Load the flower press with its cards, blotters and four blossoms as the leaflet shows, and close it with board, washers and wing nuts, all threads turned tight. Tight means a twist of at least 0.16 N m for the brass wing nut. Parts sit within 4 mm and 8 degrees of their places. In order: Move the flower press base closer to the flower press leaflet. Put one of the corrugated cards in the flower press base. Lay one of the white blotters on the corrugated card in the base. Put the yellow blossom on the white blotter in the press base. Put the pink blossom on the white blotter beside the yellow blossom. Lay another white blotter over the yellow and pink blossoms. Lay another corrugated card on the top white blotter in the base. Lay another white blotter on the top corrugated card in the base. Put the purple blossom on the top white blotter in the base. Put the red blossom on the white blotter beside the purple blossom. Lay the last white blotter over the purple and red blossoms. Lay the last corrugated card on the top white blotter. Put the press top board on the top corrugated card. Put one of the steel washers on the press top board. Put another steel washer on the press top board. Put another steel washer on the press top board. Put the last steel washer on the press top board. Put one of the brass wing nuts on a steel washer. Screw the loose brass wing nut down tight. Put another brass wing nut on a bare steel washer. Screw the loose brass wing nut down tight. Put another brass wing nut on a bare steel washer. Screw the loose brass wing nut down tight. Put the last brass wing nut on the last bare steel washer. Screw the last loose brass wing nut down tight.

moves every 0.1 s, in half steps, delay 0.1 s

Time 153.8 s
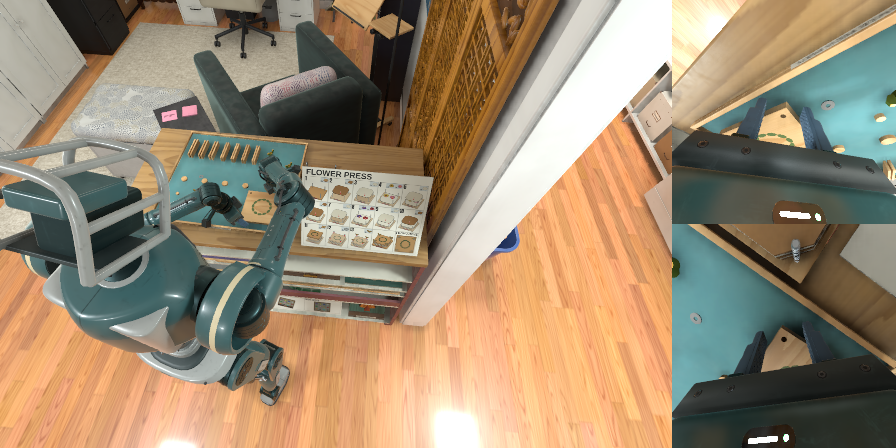C559 R450768447502599515562510422050e478678378 L418769420522596517439500580048e337734386

R500500500500500500497
R498500500500500500497 L500500500500500500497
R500500500500500500497
R500500500500500500497 L500500500500500500497
R500500500500500500497
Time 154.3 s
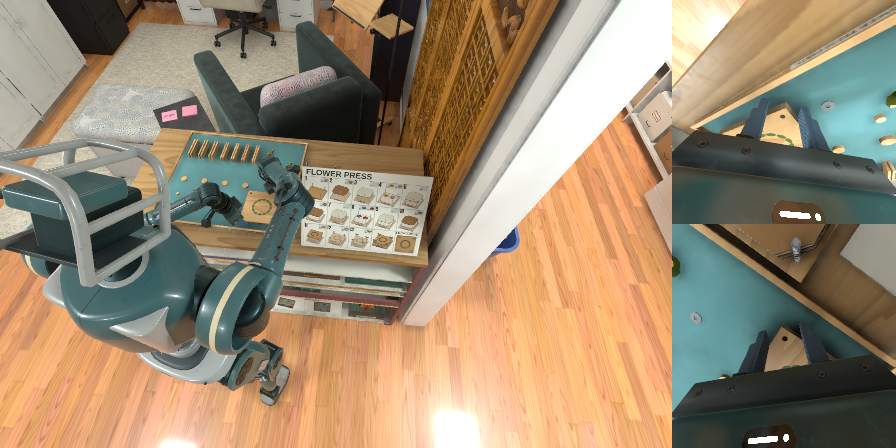C559 R450768447502599515562510422043e478678378 L418769420522596517439500580040e337734386

L502500502500500500497
R498500498500500500497
L502498502500500500497
R495502497500498500497
L503498504502500498497
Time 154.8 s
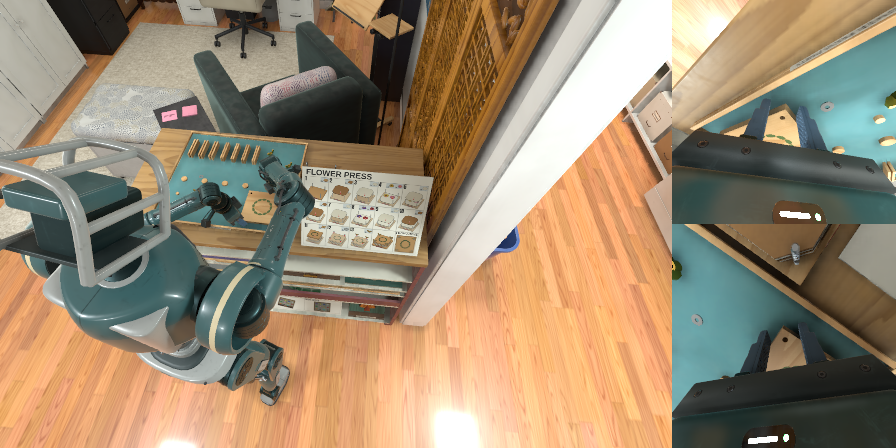C559 R451768447503599516562510422039e478678378 L418769420521596516439500580037e337734386

R495502497498500502497
L503498504502500500497
R493502497498500502497
L505498503502500498497
R493502495498498500497
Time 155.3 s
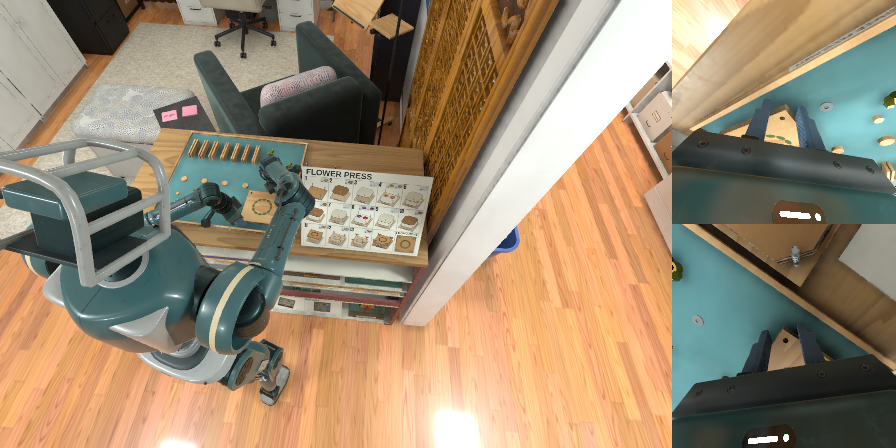C559 R451768447503599516562511422037e478678378 L418769420521596516439499580035e337734386

hold
L505498503500500498497
R491502496498500502497
hold
R491500496 L505496503502500498497
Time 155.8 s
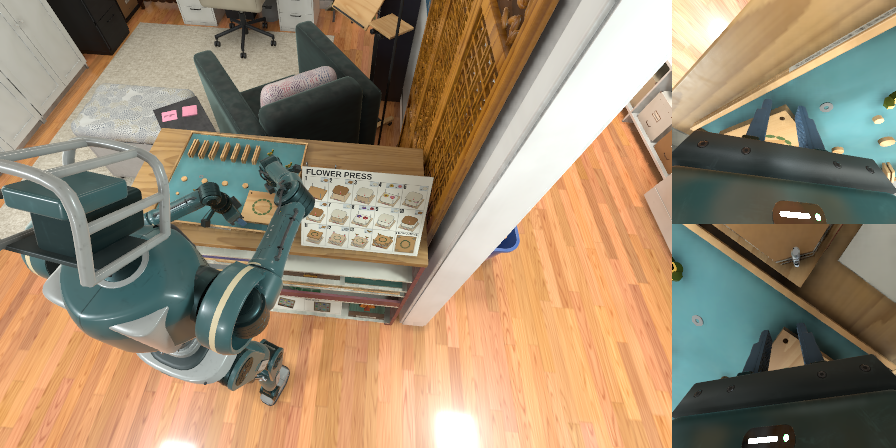C559 R451768447503599516562510422036e478678378 L418769420521597516439500579034e337734386

R491490496 L505488503
R491478496 L505474503
R491466496 L507462503
R491458496498500502497 L507454503
R491444496 L507442505502500498497
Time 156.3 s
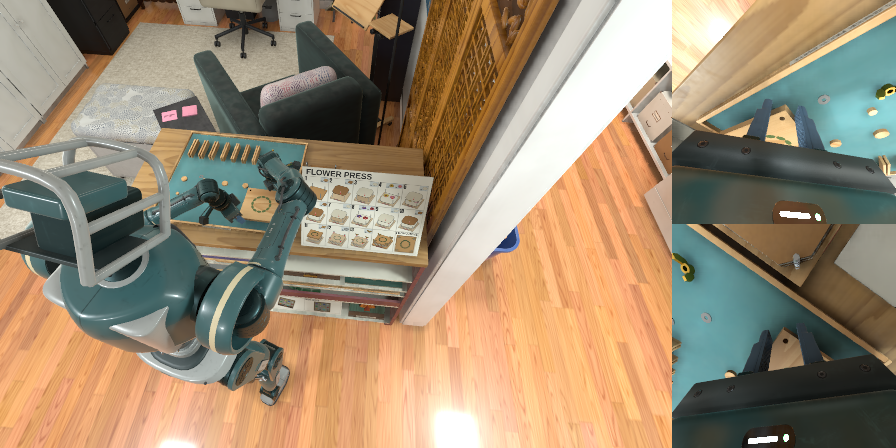C559 R451761447503599516562510422035e480673378 L418762420521597516439500579033e338733388

R489434496 L505432505
R489438494 L507434503
R489450494 L507446503e509482527
R489470496e500476498 L507466505e502484522
hold
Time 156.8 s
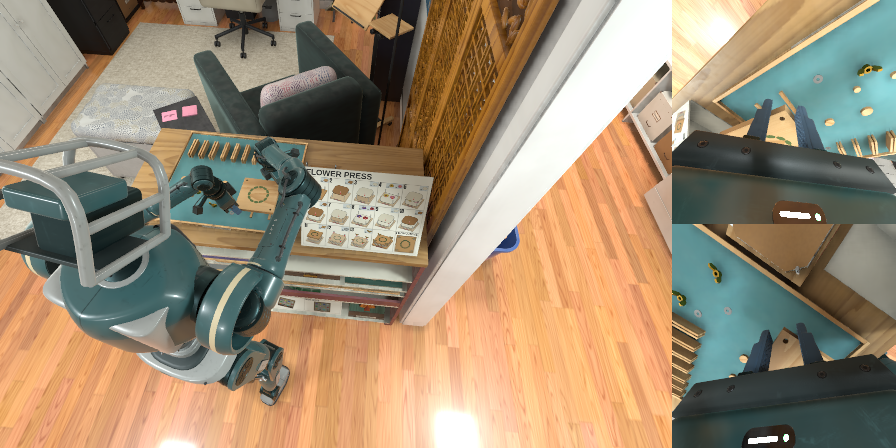C559 R452747447504599516562510422035e482663377 L418748420520597516439500579033e341729394

R489500494498498502497
hold
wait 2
B500499501
B501495506
B501490512
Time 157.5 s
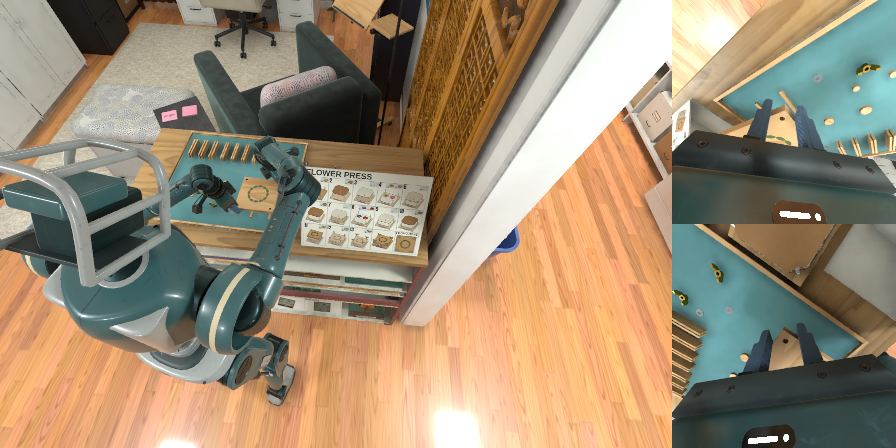C559 R451747447504599516562510422035e483662378 L418748420520597516439500579033e341729394

L507496505 B502485518
B503480523
R489502494 B503476528
B504472533
L507496505504500497500 B505470537
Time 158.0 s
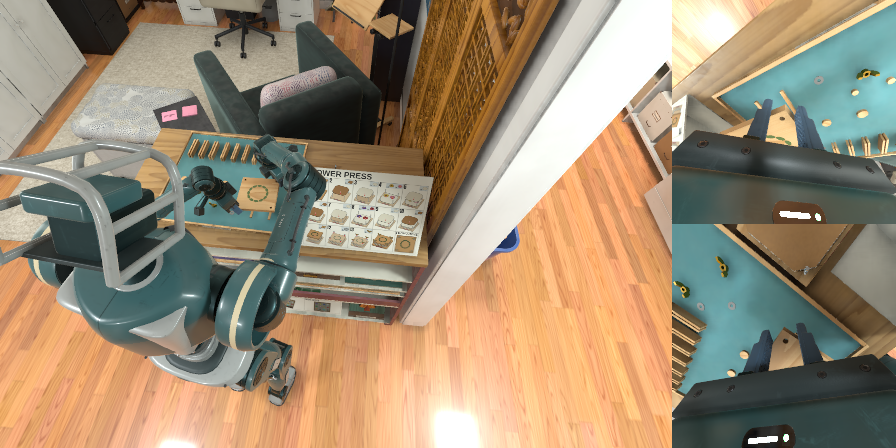C559 R450747449503599516569510428035e488662383 L418748419519597517432500574033e345729385

B505467540
L505498505 B505466541
B506465542
B506465542
R491502494496500503500 B506465542
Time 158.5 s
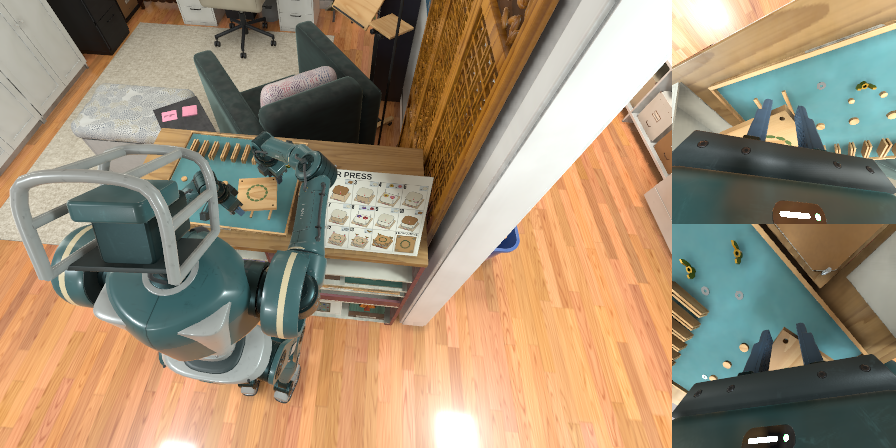C559 R446747452500599517579510440035e494662393 L420748417516597520422500562033e353729372

B505467540
B505469538
B504472534
B504475530
B503479525
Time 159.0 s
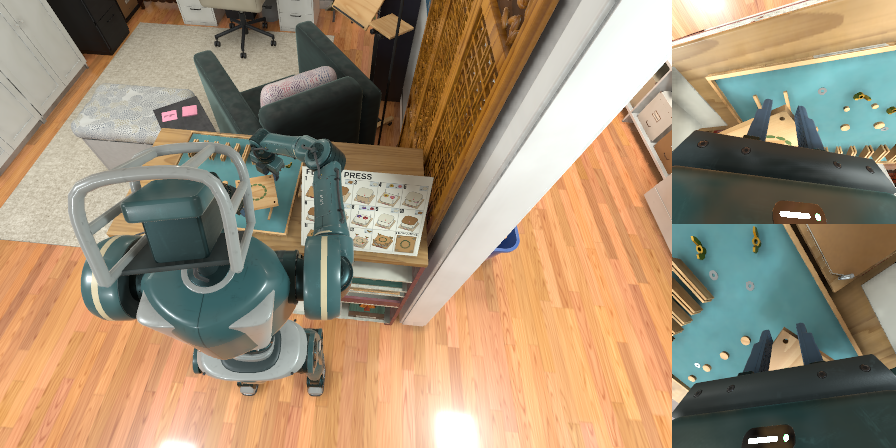C559 R443747454497599516587510452035e499663402 L422748416513597523413500550033e362729362

B502484520
B501489514
B501493508
hold
hold
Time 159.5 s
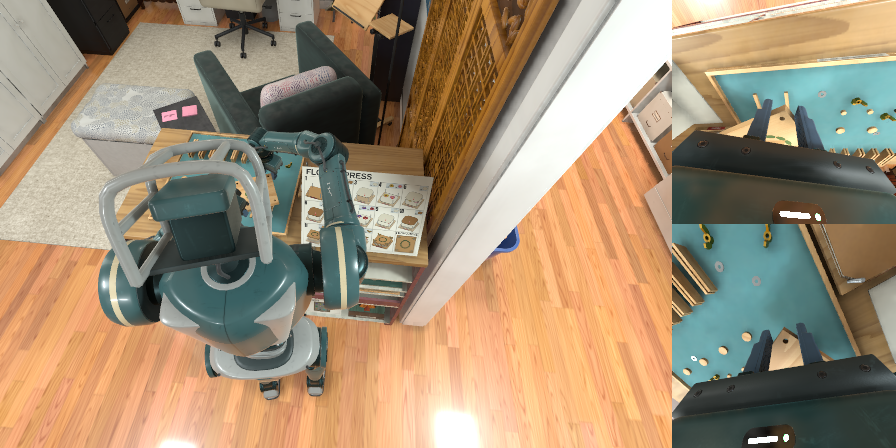C559 R442747455496599516590510457035e500663406 L423748415511597523411500545033e365729359

hold
hold
hold
R513500506496504503500 L517496525504506497500
R534498520498510502500 L531494545504512497500
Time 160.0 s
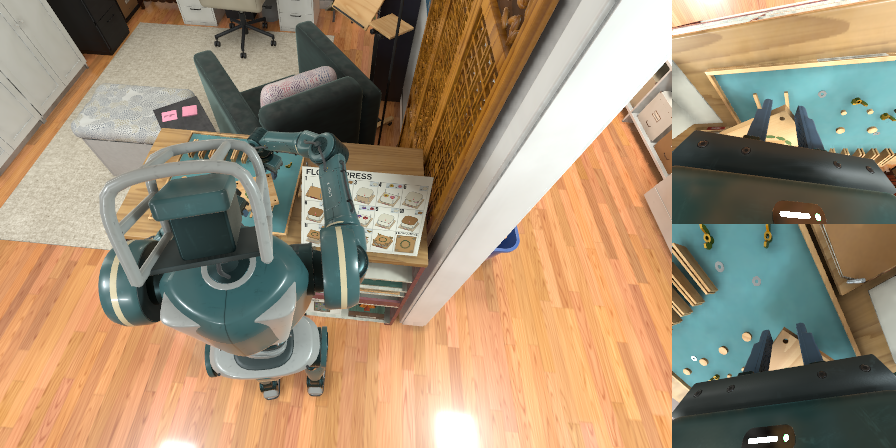C559 R442747455496599516589510456035e501663406 L423748416511597523411500545033e366728360

R551498531498514502500 L541494557502516498497
R558498536496516501500 L547494564504518497500
R560498538496518501500 L548494568504518497500
R558498538498518502500 L549492568504518497500
R560496538498518502500 L551492568504518497500
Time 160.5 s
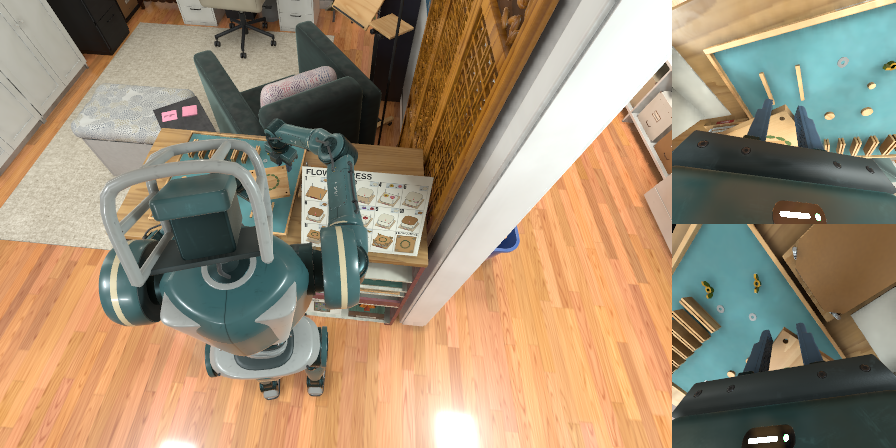C559 R459746467499599516582510443035e508665406 L434747431515597521419500559032e377723373

R562496535496518501500 L553492565504518497500
R563500531498516500500 L558494558504518497500
R566500526498516502500 L563496553503518495497
R570500517498514502500 L569496544503516495500
R571502511498512502497 L574496535504514497500
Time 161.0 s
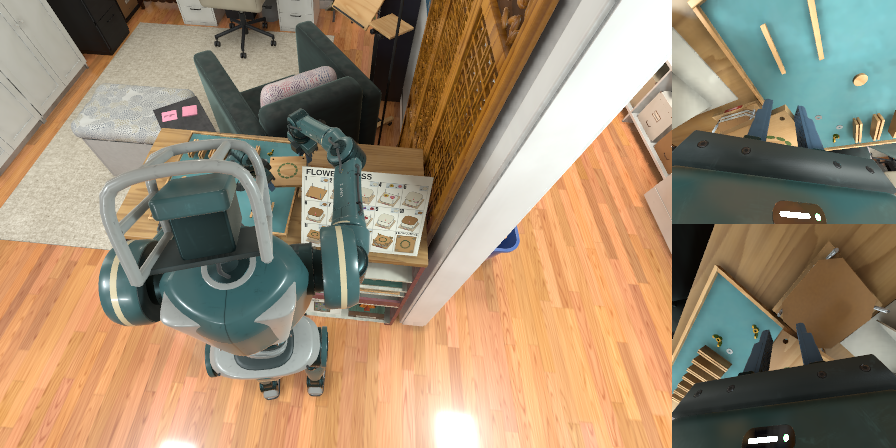C559 R478745477501599516571510430034e515668406 L448747446519597517430501571032e391714383

R572504505498510502500 L576498526504512497500
R573504498498510502500 L579498520504510497500
R570504495498508500500 L578498514504510497500
R562506492498508500500 L571502511504510497500
R542514494 L554510508
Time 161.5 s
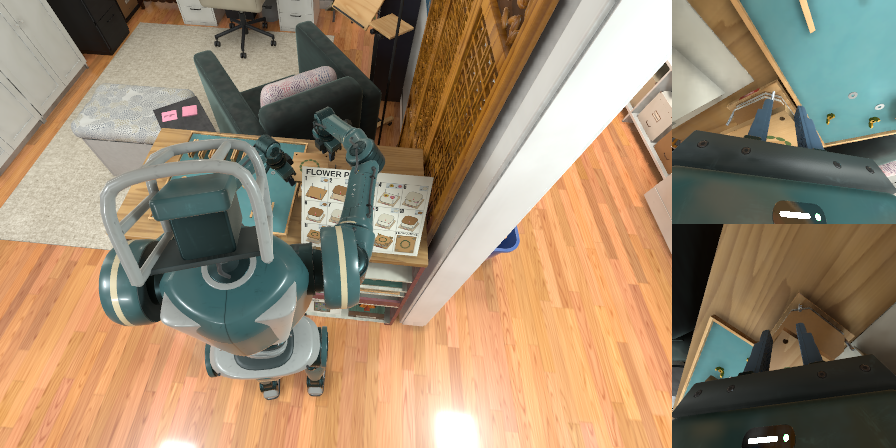C559 R500746479503599516564510424034e527667405 L467748451520597516437501578031e408706386

R521522494498502502500 L538516505503504495500
R505516495 L519510505503502495497
hold
L509496502
hold
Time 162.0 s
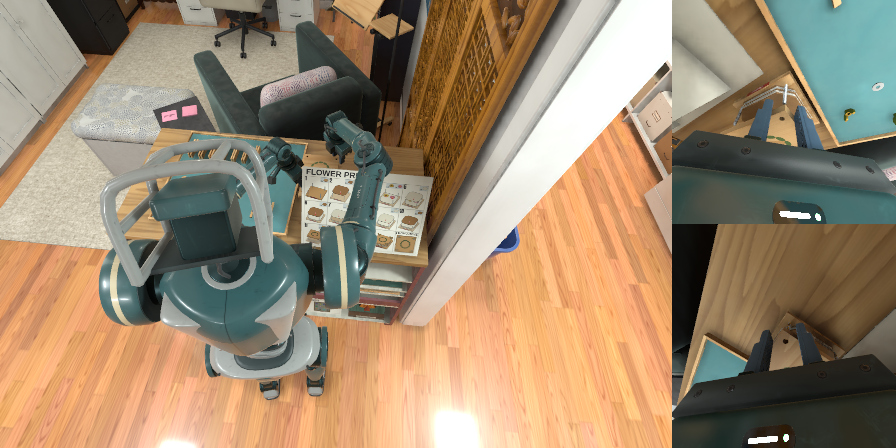C559 R506749479504599516562510422034e530669404 L472751451521596516439501579031e411706386

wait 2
R489508494 L507500503
R487516494 L504504501
R485520497 L504506501
R485518497498498502500 L504506501
R487512496498498502497
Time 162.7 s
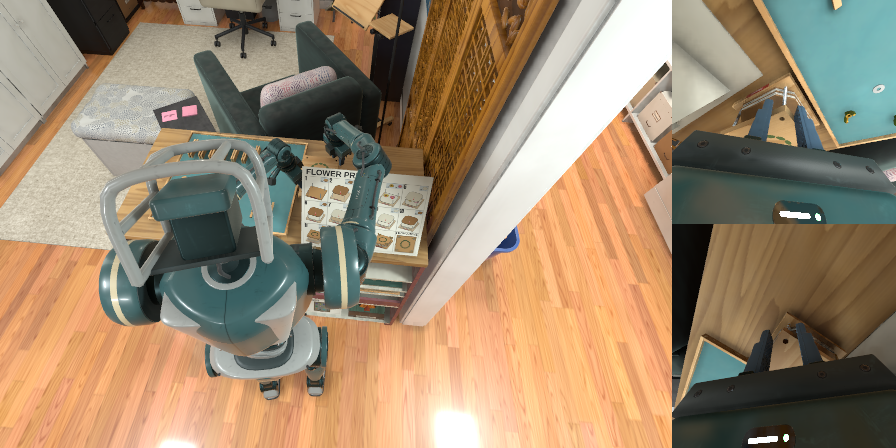C559 R505752479504599516562510422034e528671404 L472753451521596516439501579031e411707386

L507498503
R489500496
L507496503502500498500
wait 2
R489504496 L509502502
R489510496498498502500 L508508500504498497500
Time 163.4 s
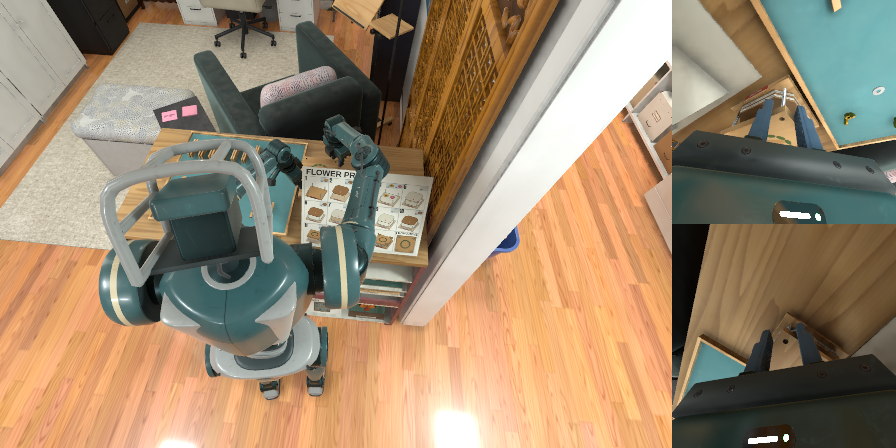C559 R505753479504599516562510423033e528672405 L471754451521596515439501579031e411707386

R487512496 L508508500
R489510496 L507508503502500498497
R489510496 L509506502
R491512496 L509506502
hold
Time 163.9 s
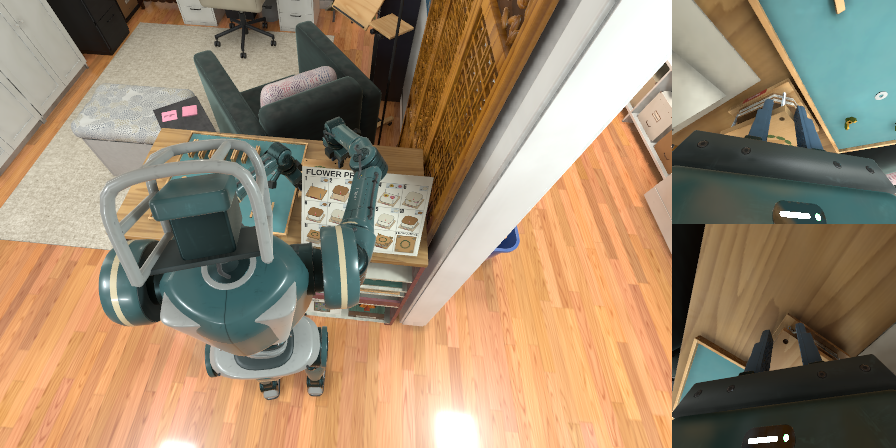C559 R505756479504599516563510423033e527674405 L471757451521597516438501578030e411708385

hold
R489500496498498502497
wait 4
R491508494 L509504502
R491516494 L509512502
R489520496 L509514502
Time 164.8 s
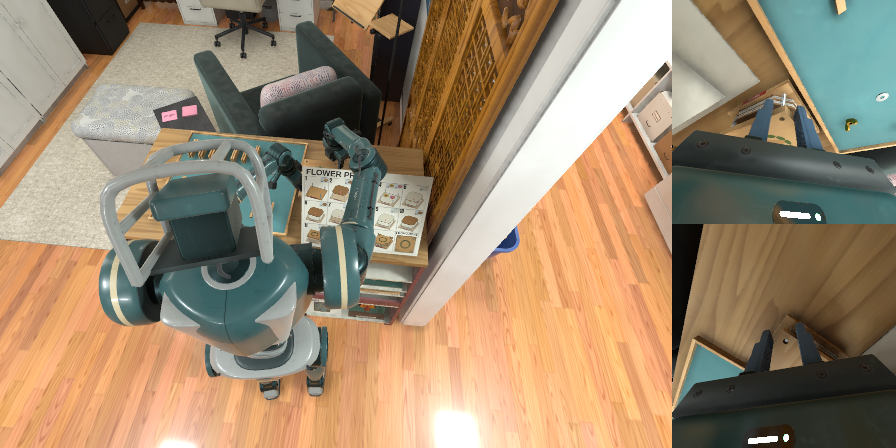C559 R505757479504599516563510423033e527675405 L471758451521597516438501578030e412708385

R489518496 L509512502
R489512496 L509508502
R489508496498500502525 L509504502504500497528
hold
L504498501502502498500
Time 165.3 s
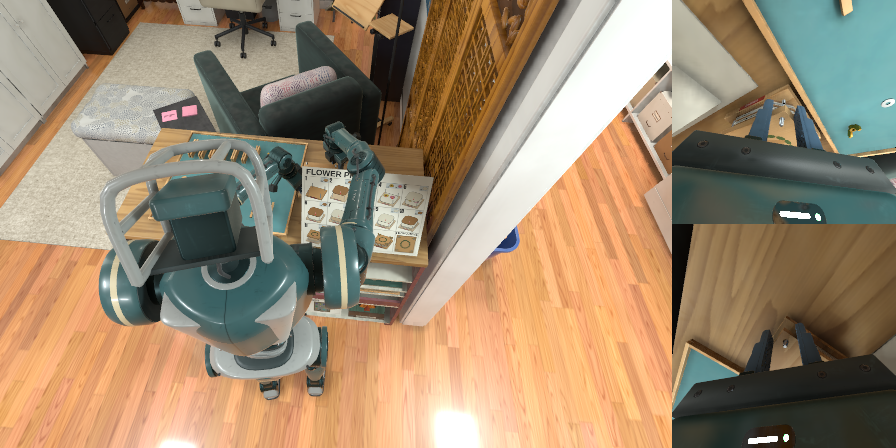C559 R504761479503599516563510423041e525677405 L472761451521596517438500578037e412709384

hold
hold
hold
hold
hold
R500466500500496500500 L500468500
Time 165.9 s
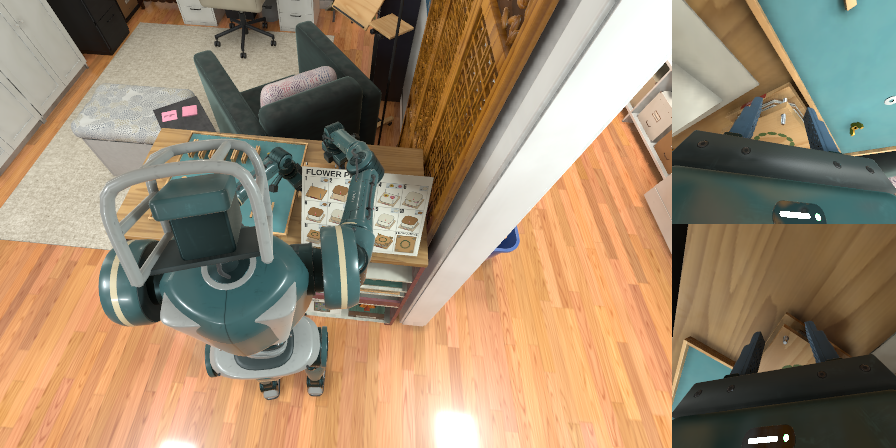C559 R504761479503599515563510423058e525677405 L472761451522596517438500579058e412709384

R500428500498490500500 L494438501500500500497
R500402500498484500500 L467434508502500502500
R498394498496478499500 L436448514505502503500
R496392499496474499500 L411466515505504505497
R497394496494472499500 L401482513505506505500
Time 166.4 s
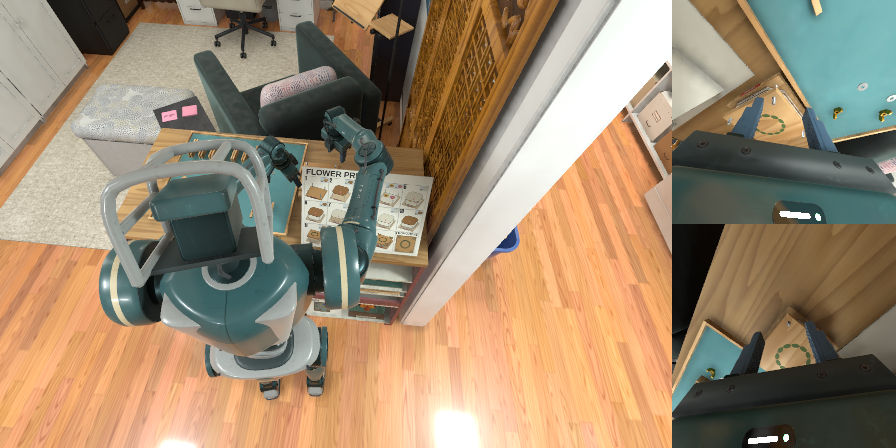C559 R504738479501599514574508433058e531663403 L462747454521596519439497579052e401708386

R499394492494472499500 L399492505505506507497
R499394486496472499500 L398496499503506507500e419508489
R499396472496472499500 L397498491501508508497
R500402457493470497500 L397502483502508510500
R501410441494468499500 L399506474500508510497
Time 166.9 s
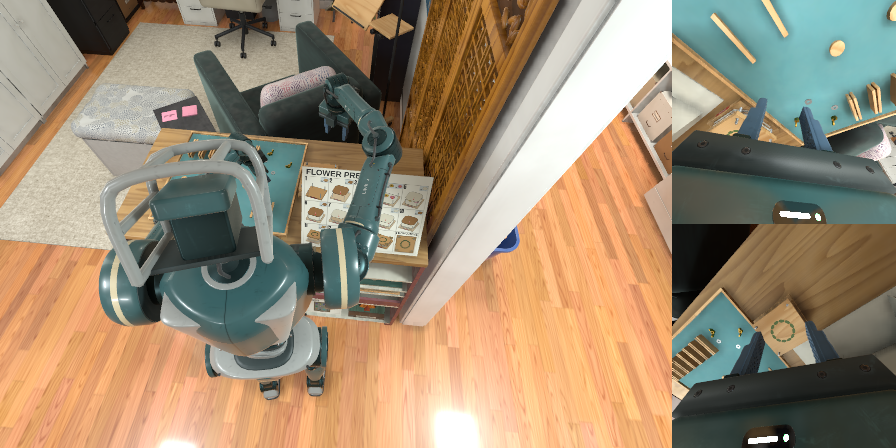C559 R503709474500600509590505456058e536648399 L434745453515596522445490583046e379711382

R500422427494468499500 L402508468498510509500
R502436416494470499500 L405512459498510509497
R501446406494472499500 L406514455498510509500
R501458400496474499500 L413516447494508509497
R503466398496474499500 L418518442492508510500
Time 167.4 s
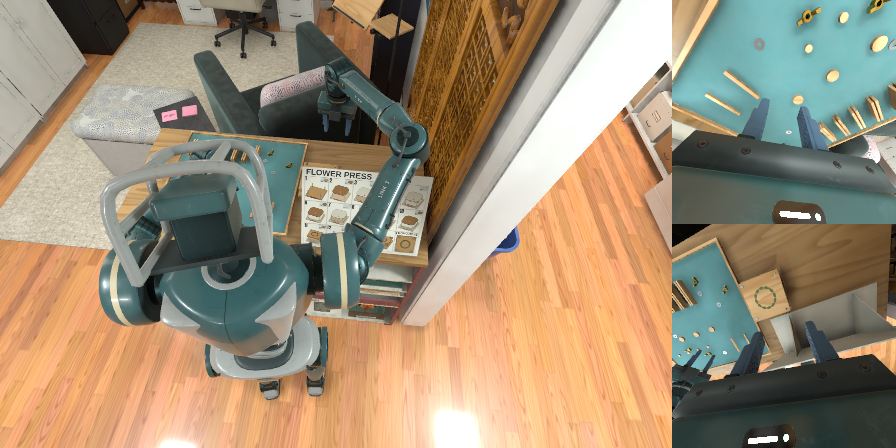C559 R504690451499600505599502483058e552638387 L407748443509598519454487588037e359714371

R502468394494474499500 L421522438491510508497
R501468398494476499500e542486453 L424522433491510508500
R499472409494478499500 L425524427489508508497
R500478427494484499500 L433526423489508506500
R500490459496492499500 L438526420489508504497
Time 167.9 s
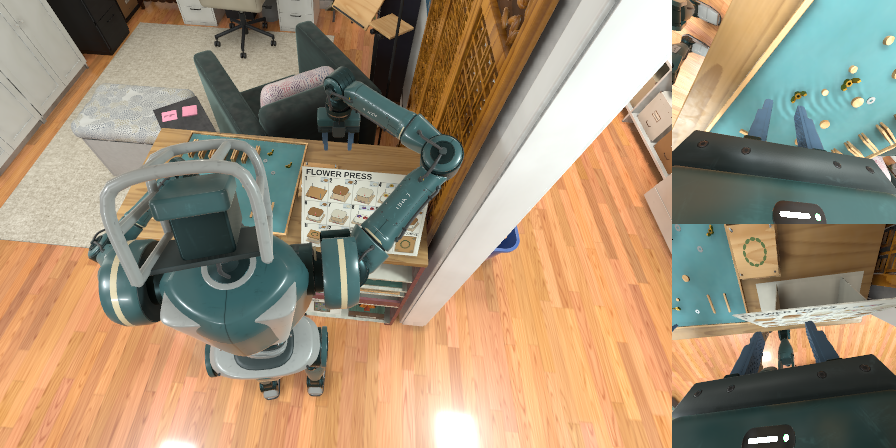C559 R505681424500600501600500507058e563636375 L385754424503599510462492592031e342713354

R500498488498498500500 L442524421487508505500
L452524428489506504500
L465518444490504502500
L482510469
L494504491
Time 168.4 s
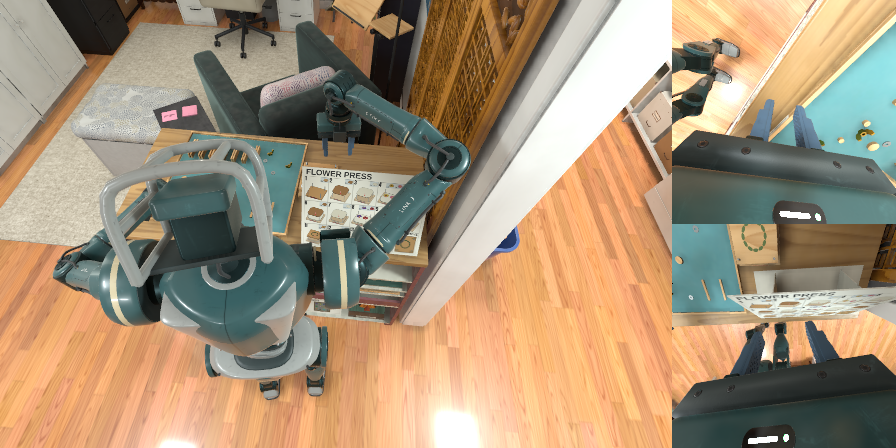C559 R505680421500600500600500509058e564636374 L372760405500600501468499595028e332709340

hold
hold
B500501499
B499502492
B499505478
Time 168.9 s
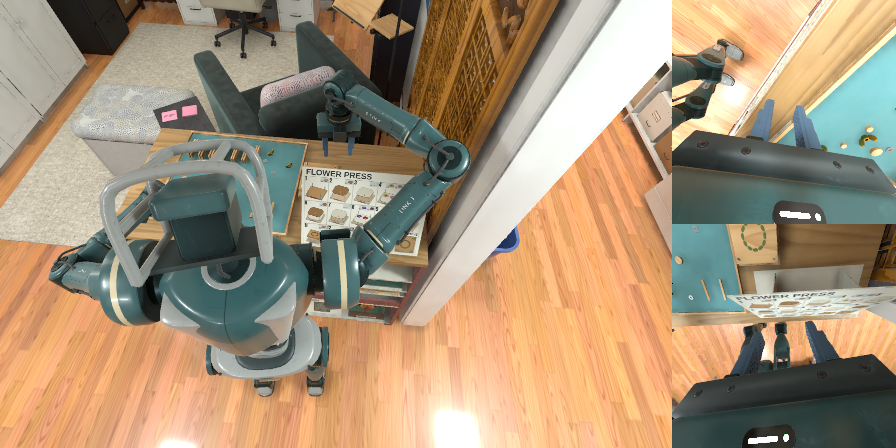C559 R506680420500600500600500507058e564636373 L373761406500600500470500595028e332709341

B498508462
B497511449
B496514440
B496515434
L500500500 B496516431
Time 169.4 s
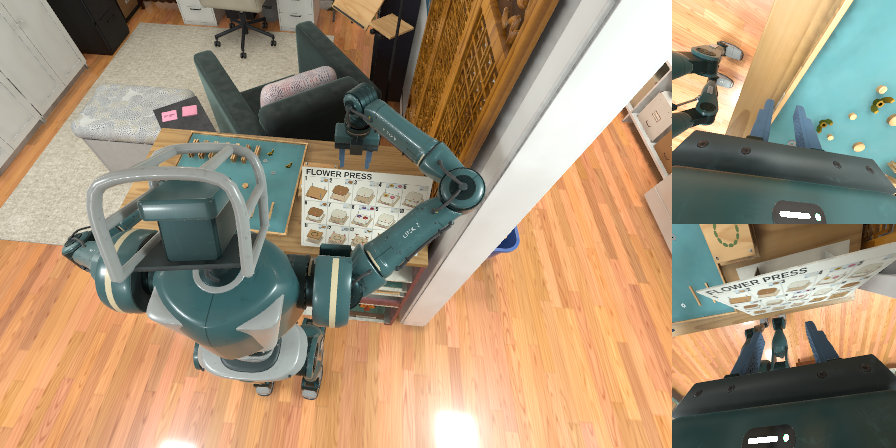C559 R520680406500600500599500488058e568636348 L387761418500600500488500599028e334709363

B497515433
B497514439
B497512447
B497509459
B498505473
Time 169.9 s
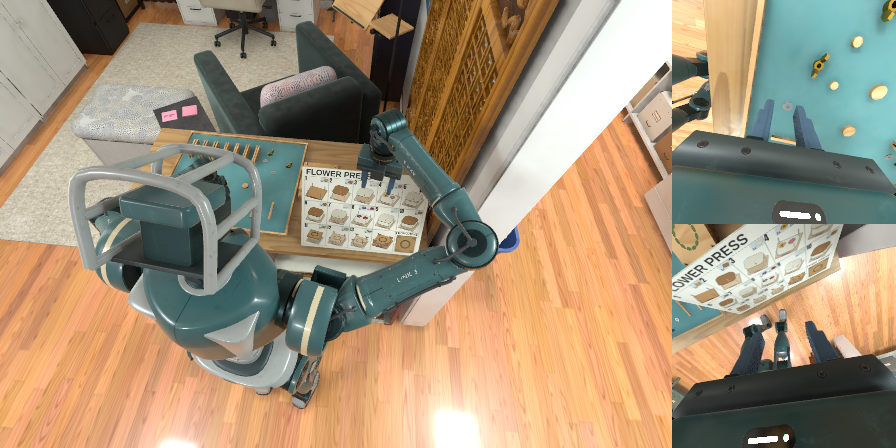C559 R532680387500600500594500466058e566636320 L404761428500600500510500599028e342709386

B500502489
hold
hold
hold
hold
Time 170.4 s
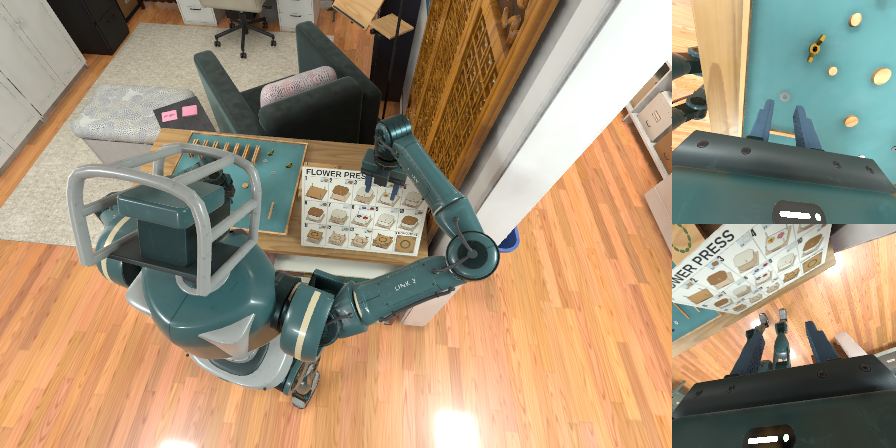C559 R533680386500600500593500464058e565636318 L406761429501600500512500599028e343709388

hold
L500500500
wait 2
L500522502
L501544504
L501548504
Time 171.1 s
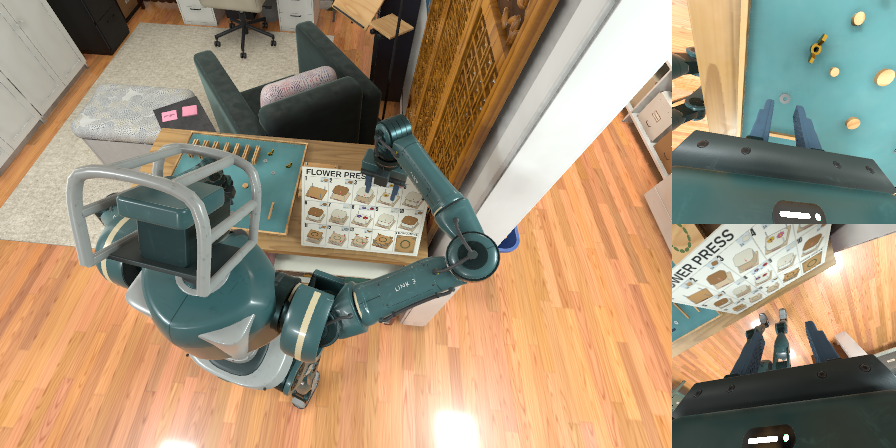C559 R533680386500600500593500464058e565636318 L406765429500600500512500599028e343710388

L500542502
L500530500
L500518500
hold
L500510500500500500493
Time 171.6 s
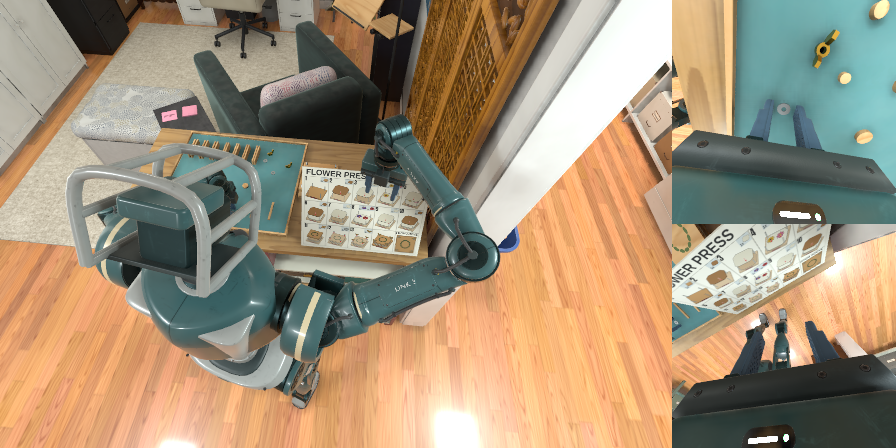C559 R533680385500600500593500464058e565636318 L406771430500600500512500599028e344712387

hold
L500510502502500500493
hold
L500510502500500500494
hold
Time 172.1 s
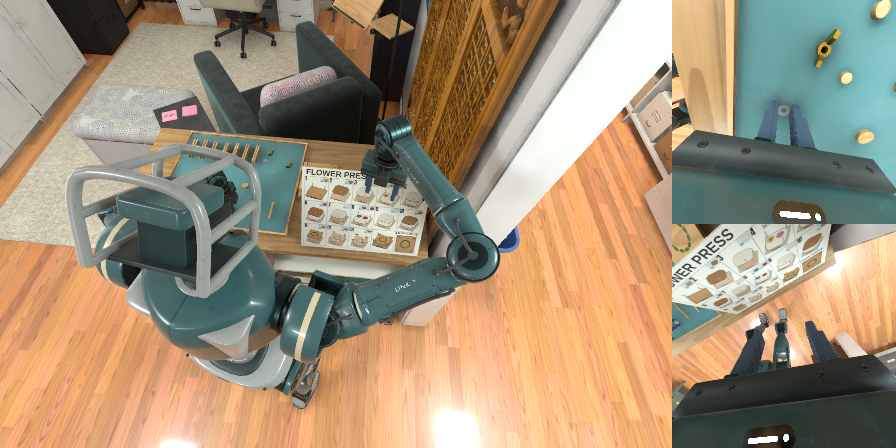C559 R533680385500600500593500464058e565636318 L406771430500600500512500599016e344712387

L500510500500500500494
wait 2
L500484498
L502458498
L505440495502502500500
L507442484
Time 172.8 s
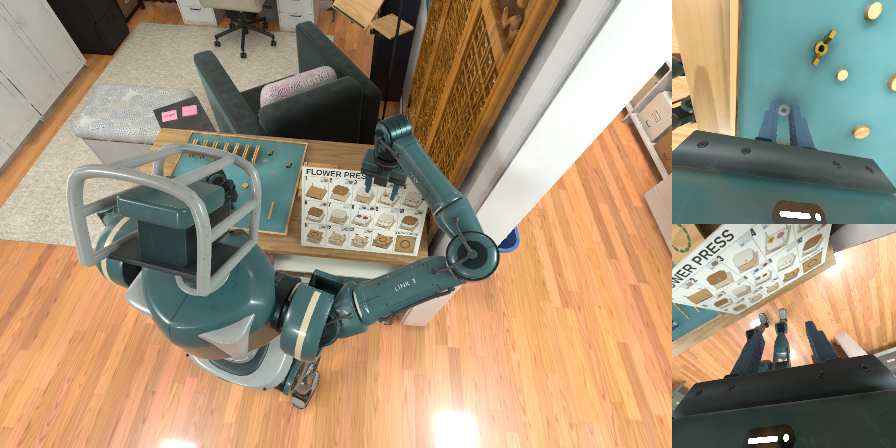C559 R533680386500600500593500464058e565636318 L407765429500600501512499599016e343710388

L515450473502502500500
L522462463502504500500
L526478454
L527498448
L525520450
